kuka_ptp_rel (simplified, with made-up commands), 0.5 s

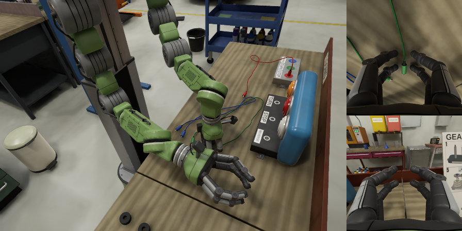R joints 23 -7 13 99 53 -30 54, 639 -352 1039, 99 -9 -8, -9 -100 0, 26, tips 18 -21 147, 18 21 146, -18 21 146, -18 -21 146. L joints -41 26 23 49 138 121 -52, 482 -154 875, 0 0 -100, 62 -79 0, 26, tips 18 21 147, 18 -21 146, -18 -21 146, -18 22 146. Torso joints 768. Base. Camera 651 -608 1513, -42 59 -69, 87 48 -11

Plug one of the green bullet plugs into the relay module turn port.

R: PTP_REL {A1 -0.01, A2 0.11, A3 -0.02, A4 -0.13, A5 -0.02, A6 0.00, A7 0.02}
R: GRIP(25.9)
L: PTP_REL {A1 0.03, A2 0.61, A3 -0.83, A4 -0.52, A5 0.63, A6 -1.07, A7 0.59}
L: GRIP(12.8)
L: SET_thumb({thumb_x 0.0, thumb_y -9.6, thumb_z -2.6})
L: SET_index({index_x 0.0, index_y 11.7, index_z -3.8})
L: SET_middle({middle_x 0.0, middle_y 12.0, middle_z -3.5})
L: SET_ring({ring_x 0.0, ring_y -12.5, ring_z -3.7})
